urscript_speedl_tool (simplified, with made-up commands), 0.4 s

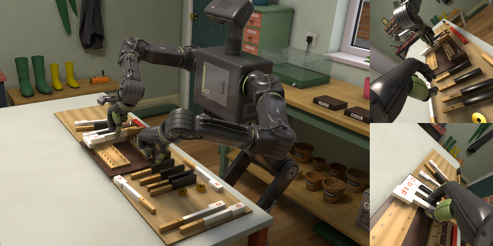R -232 594 1276, -3 100 2, -55 -3 83, 7, tips 15 35 124, 23 57 125, 6 58 125, -10 42 56, -22 42 51. L -73 555 1026, -13 97 19, 61 23 -76, 19, tips 15 -30 124, 24 -64 126, 6 -64 126, -10 -40 66, -21 -39 60. Base. Camera 675, 1 40 92, 100 -4 0

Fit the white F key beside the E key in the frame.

right: speedl(in_tool([0.001, 0.000, 0.015, 0.00, 0.00, 0.00]), a=5)
right: rq_move(255)
right: set_thumb([0.000, 0.000, 0.000])
right: set_index([0.000, 0.000, 0.000])
right: set_middle([0.000, 0.000, 0.000])
right: set_ring([0.000, 0.000, 0.000])
right: set_little([0.000, 0.000, 0.000])
left: speedl(in_tool([0.000, 0.000, 0.000, 0.00, 0.00, 0.00]), a=5)
left: rq_move(206)
left: set_thumb([0.000, 0.000, 0.000])
left: set_index([0.000, 0.000, 0.000])
left: set_middle([0.000, 0.000, 0.000])
left: set_ring([0.000, 0.000, 0.000])
left: set_little([0.000, 0.000, 0.000])
set_base([0.000, 0.000, 0.000])
